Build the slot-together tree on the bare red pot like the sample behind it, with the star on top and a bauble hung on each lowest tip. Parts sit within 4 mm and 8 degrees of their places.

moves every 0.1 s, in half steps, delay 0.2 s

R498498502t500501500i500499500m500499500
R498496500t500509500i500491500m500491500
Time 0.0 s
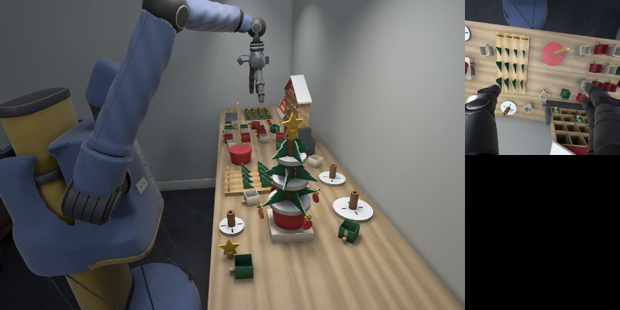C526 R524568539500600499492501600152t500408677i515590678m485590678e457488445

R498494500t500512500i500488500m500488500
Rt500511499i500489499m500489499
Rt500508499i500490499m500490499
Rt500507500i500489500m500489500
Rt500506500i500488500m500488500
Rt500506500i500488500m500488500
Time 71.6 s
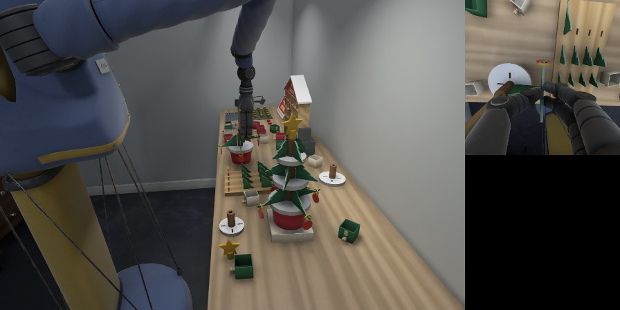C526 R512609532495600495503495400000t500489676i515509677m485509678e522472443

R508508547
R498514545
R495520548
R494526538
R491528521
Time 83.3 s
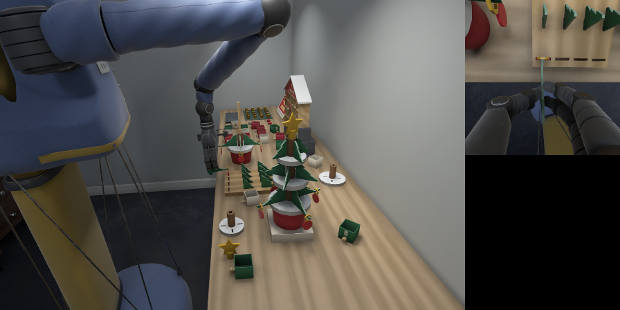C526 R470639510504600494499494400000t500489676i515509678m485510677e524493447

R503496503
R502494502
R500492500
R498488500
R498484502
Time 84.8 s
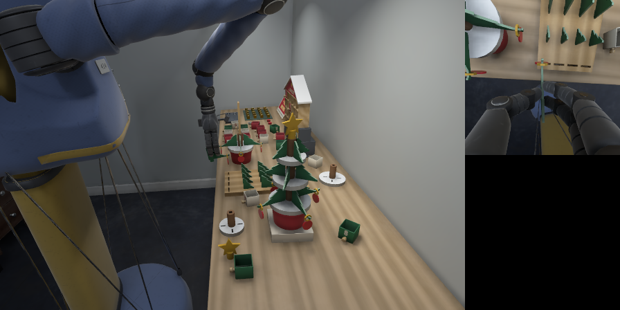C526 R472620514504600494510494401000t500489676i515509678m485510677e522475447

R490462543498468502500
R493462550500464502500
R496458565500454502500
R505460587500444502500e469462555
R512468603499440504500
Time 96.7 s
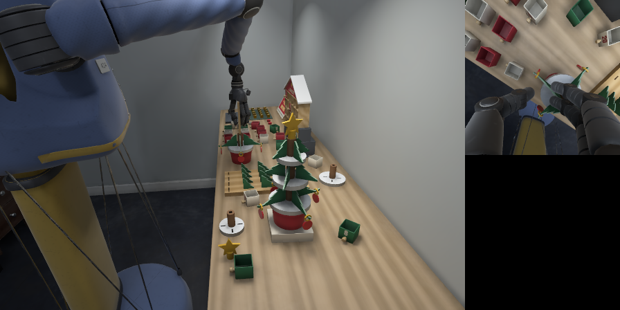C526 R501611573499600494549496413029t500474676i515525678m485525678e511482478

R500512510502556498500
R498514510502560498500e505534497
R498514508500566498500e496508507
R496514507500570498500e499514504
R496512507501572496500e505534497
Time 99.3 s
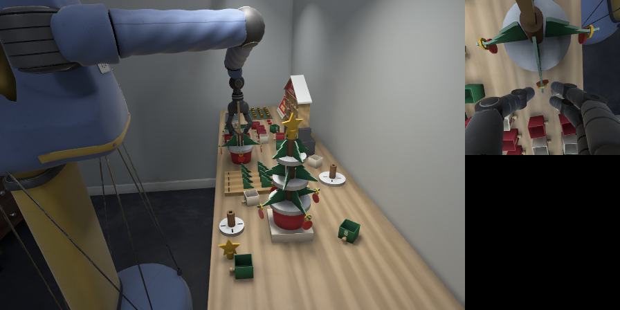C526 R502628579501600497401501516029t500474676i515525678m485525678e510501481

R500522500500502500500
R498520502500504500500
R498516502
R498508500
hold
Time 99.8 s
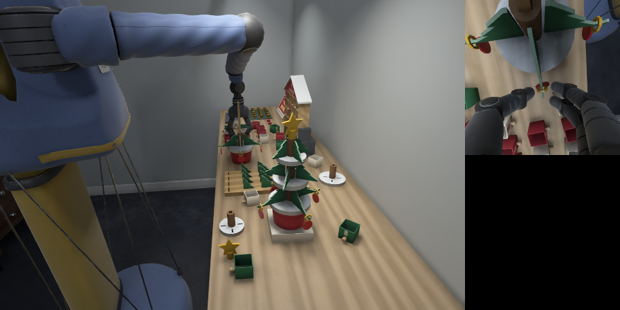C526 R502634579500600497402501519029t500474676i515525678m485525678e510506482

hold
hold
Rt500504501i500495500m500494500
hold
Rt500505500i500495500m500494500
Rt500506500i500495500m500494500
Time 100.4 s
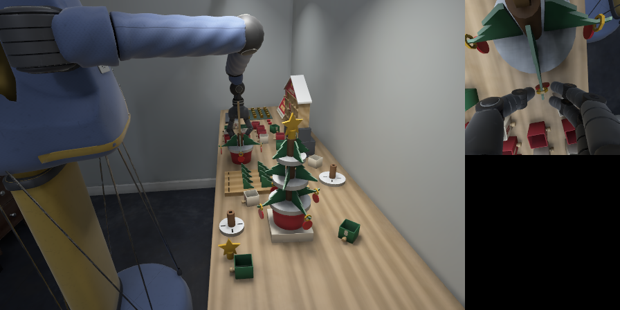C526 R502634579500600497402501519023t500476677i515522678m485521678e510506482

Rt500506500i500495500m500494500
Rt500505500i500495500m500494500
Rt500500499i500499500m500494500
Rt500499499m500494499
Rm500494500
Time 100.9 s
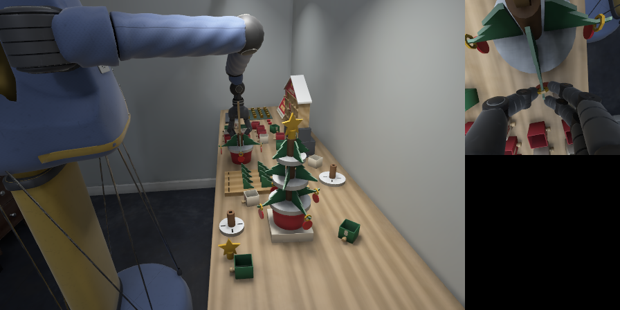C526 R502634579500600497402501519012t500481677i515519679m485513679e510506482

Rt500505499i500495498m500499499
Rt500507498m500499499
hold
Ri500494498
Rt500504499
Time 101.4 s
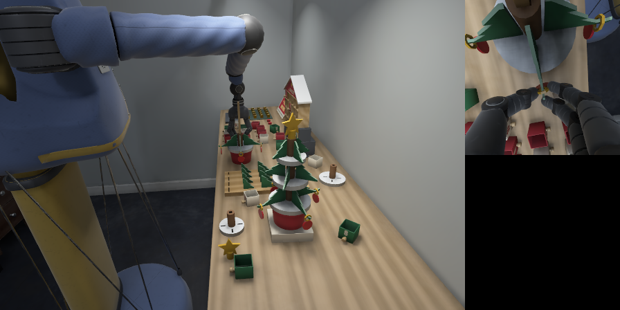C526 R502634579500600497402501519009t500482676i515519679m485508677e510506482

Ri500494498
hold
hold
hold
hold
hold
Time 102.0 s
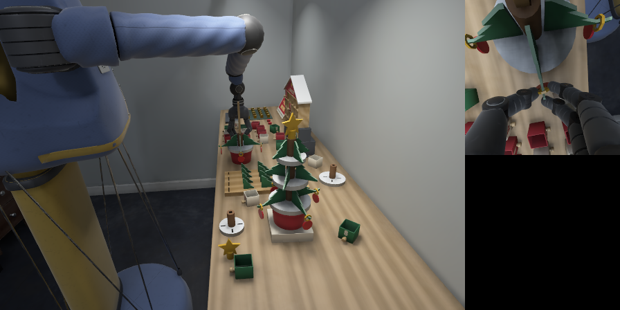C526 R502634579500600497402501519009t500482677i515519679m485508677e510506482

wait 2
R498498498500504500500
R498496498500508500500
R499496496500512500500
R499496496500514500500
R499498496500514500500
R499498496500514498500
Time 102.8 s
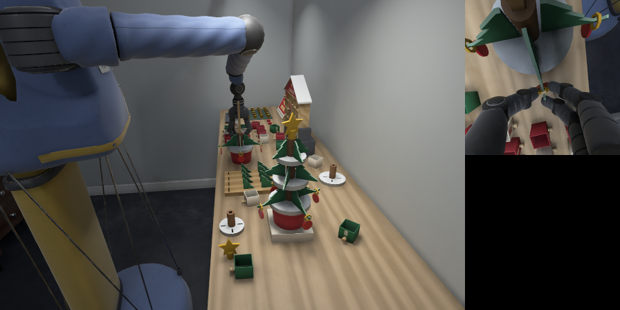C526 R502634578500600497403501526009t500482677i515519679m485508677e510507480

R499498496500510498500
R498498498500506500500
hold
hold
Rt500502500i500497499
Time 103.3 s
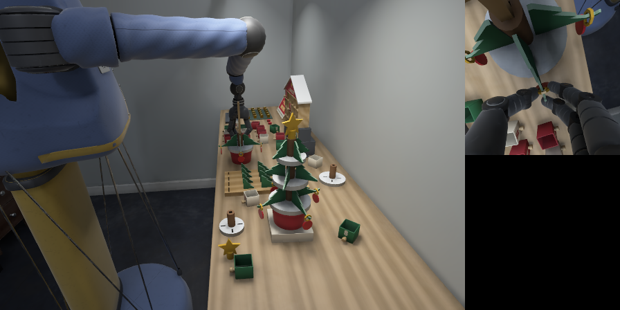C526 R502634578500600497406501535009t500482677i515519679m485508677e511508479

Rt500499500i500499500
Rt500499500i500502500m500502500
Rt500497500i500503500m500503500
Rt500496500i500504500m500505500
R498496500t500492499i500507499m500513500
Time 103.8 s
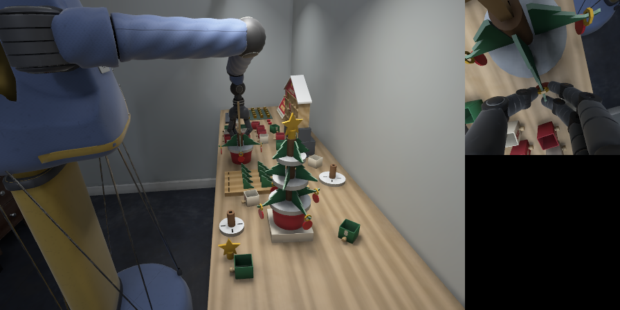C526 R502634578500600497406501535011t500481677i515520679m485509677e511508479

R498486500t500495499i500504499m500514500
R498474500t500497500m500511501
R498470500
R500474502
R500484502
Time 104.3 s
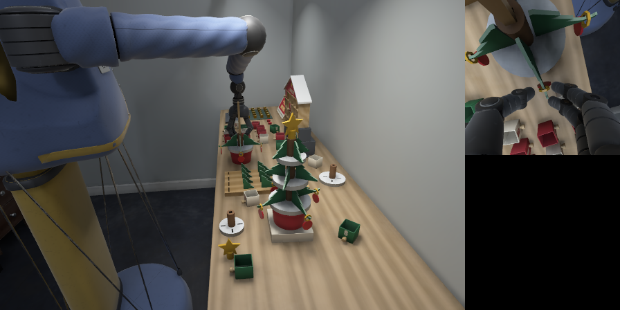C526 R502631577500600497406501534028t500474676i515525678m485524678e511506479

hold
hold
Ri500499500
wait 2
R496504499494502501500e486494524
R496514501489504502500e476488544
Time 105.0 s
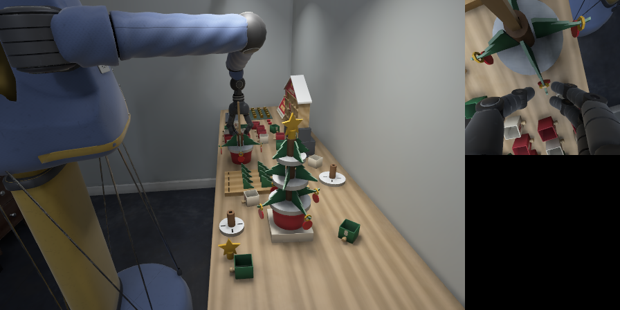C526 R502628578500600497406501534028t500474677i515525678m485525678e511505479

R493518503485504501500e467496554
R493520503485502501500e467504556
R493514503488502499500e469506546
R496512499490502500500e474510535
R498504500
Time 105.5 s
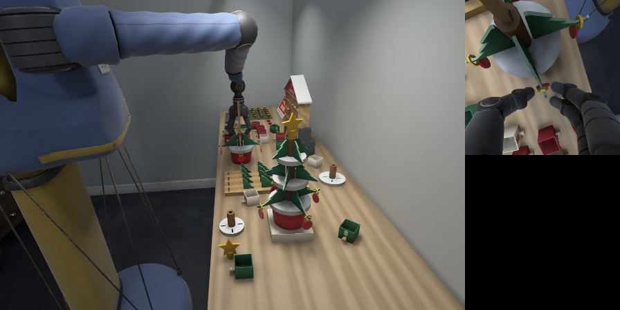C526 R501633578499599485407505537028t500474677i515525678m485525678e504503491

hold
hold
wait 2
Rt500505500i500495500m500495500
hold
Rt500505500i500495500m500495500
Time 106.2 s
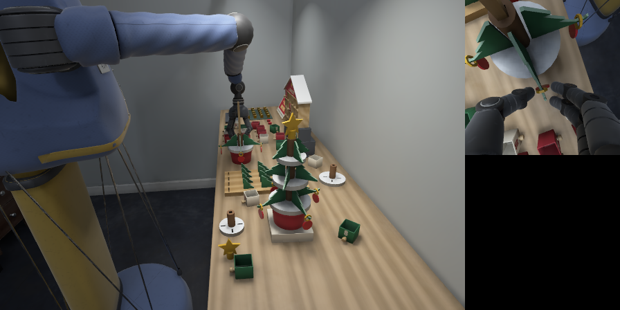C526 R501634578499599483407505537028t500474677i515524678m485525678e502504493

Rt500501500i500499500m500499500
Rt500504499i500498499m500497499
Rt500502500i500498500m500497500
Rt500503499m500498499
Rt500503499i500497500m500498500
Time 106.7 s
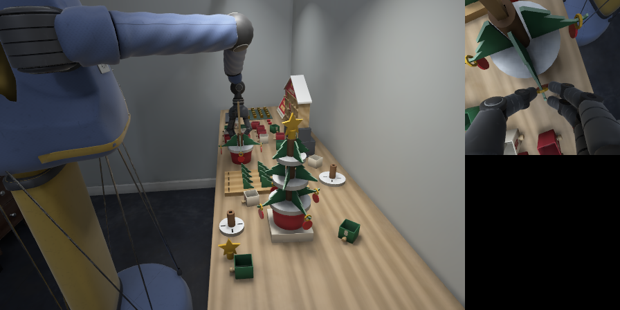C526 R501634578499599483407505537017t500480676i515519678m485519678e502504493

Ri500497499m500499499
Rt500503499i500496499m500498500
hold
hold
hold
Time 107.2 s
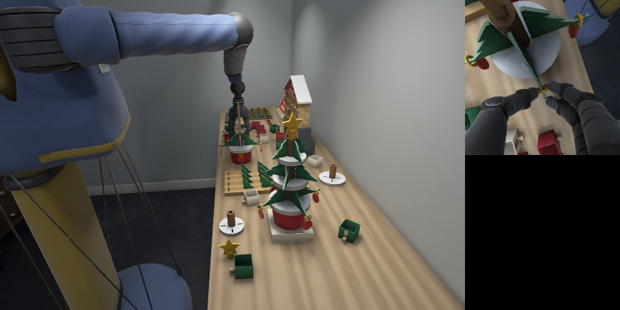C526 R501634578499599483407505537013t500481676i515519678m485516677e502504493

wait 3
R498496500
R498496502
R499496504
R499498504
hold
R498498502
hold
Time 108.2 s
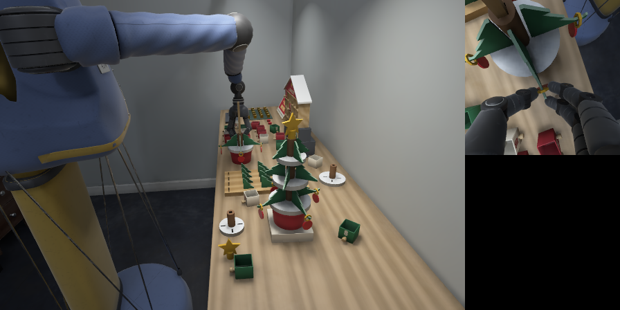C526 R501634579499599483407505537013t500481676i515519678m485516677e502504494

hold
R498498500
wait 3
Rt500501500i500499500
Rt500499500i500501500m500501500
Rt500498500i500502500m500503500
Rt500496500i500504500m500504500
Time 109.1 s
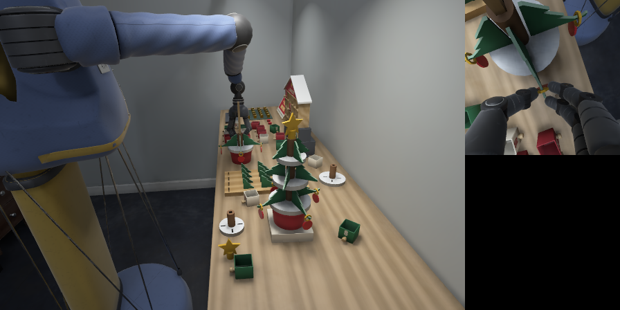C526 R501634579499599483407505537014t500481676i515519678m485516677e501504494

Rt500495500i500505500m500505500
Rm500506500
Rt500497500
hold
hold
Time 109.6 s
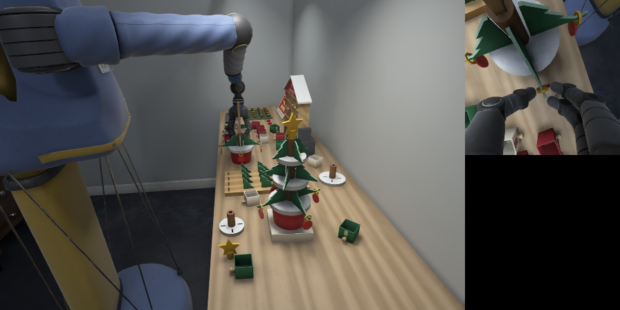C526 R501634579499599483407505537025t500476676i515524679m485522677e501504494

Rt500499500
Rm500501500
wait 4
R498478500t500491500i500508499m500509500
R498460502t500489500i500511499m500511500
R500456502i500509500e497460505
R500460502500504500500e494452507
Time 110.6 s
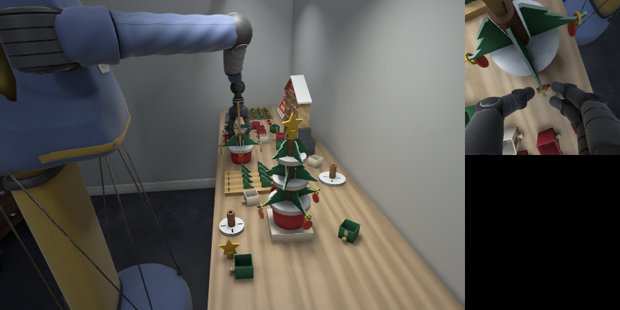C526 R501631579499599483407505537036t500470676i515528678m485528678e502502494

R496464507502516500500e498472502
R495468513502530500500i500501500e505496495
R498468518504542499500e500498498
R496474518504548499500e500488498
R496474518504546499500e503488495
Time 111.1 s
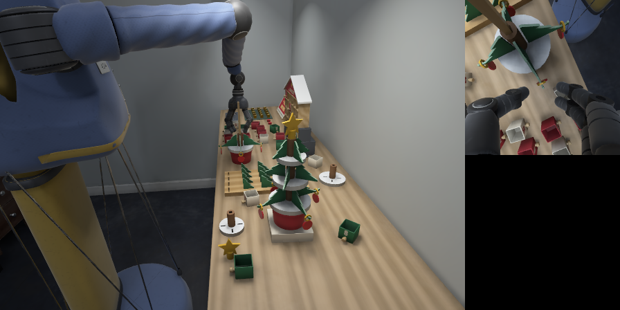C526 R501622582497599485415505552049t500463676i515535678m485535678e502494494

R496474516504544499500
R495476511505550497500
R498470510505558495500e513488480
R498472502505554497500e513480478
R498474491503546497500e519498471
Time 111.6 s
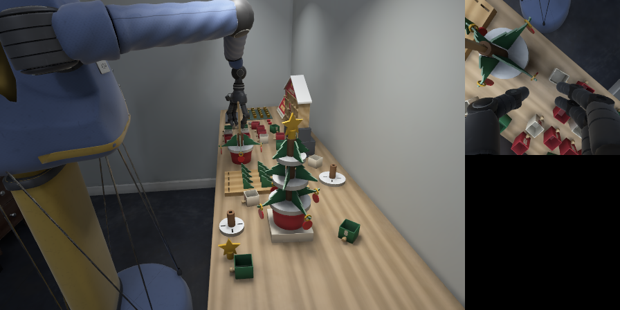C526 R500615586494599492448504585050t500463676i515535678m485535678e504491490

R500482484502538498500e522510468
R500490480502532498500e519506469
R503500478503540497500e517496471
R500508480501550496500e514494474
R502512484501548496500
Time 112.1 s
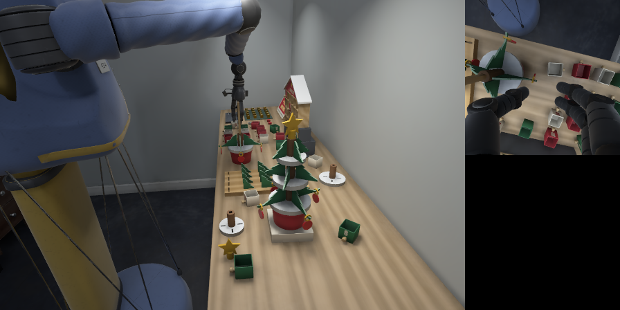C526 R501611584494600497486502599050t500463676i515535678m485535678e509490482

R498520489501544496500
R500524492501542496500
R499526494499538496500
R499528496499536496500
R497530497499532496500e501530504
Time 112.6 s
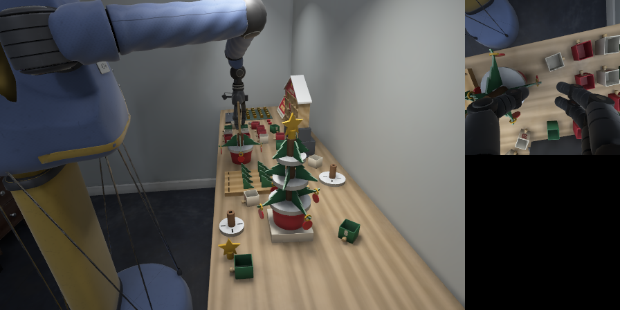C526 R502616580498600500530501595050t500463676i515535678m485535678e512496478

R497524497500520498500e502518502
R496520499e502518502
R498512498
hold
hold
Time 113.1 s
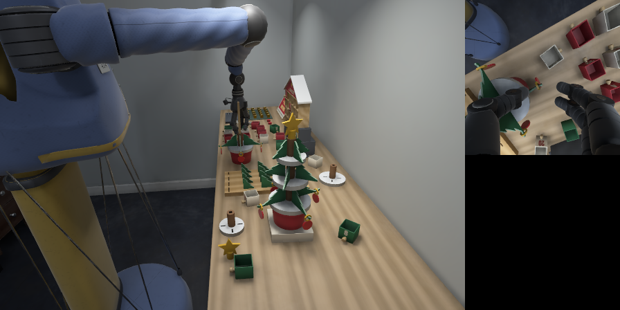C526 R501624579500600500548500588050t500463676i515535678m485535678e512501478

hold
hold
R498510502
R498524502
R498530502
R498528500
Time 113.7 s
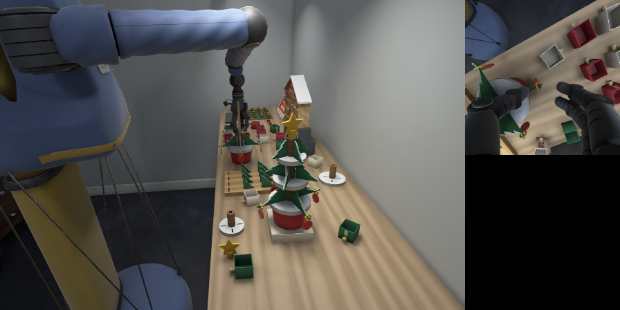C526 R501626579500600500547500588050t500463676i515535678m485535678e512503478

R498520500
R500510500
R502502500
R504500501
R504498499
